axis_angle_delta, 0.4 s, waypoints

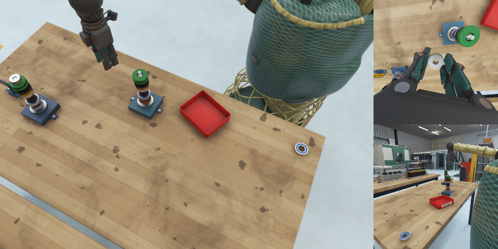R 789 -51 264, 0 0 -100, -29 96 1, 34. Camera 805 639 966, -20 -44 -87, -92 40 1

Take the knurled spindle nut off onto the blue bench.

position: 7.7 -4.3 -4.7; rotation: 0.00 -0.01 -1.00 25.6; gripper: 0.1
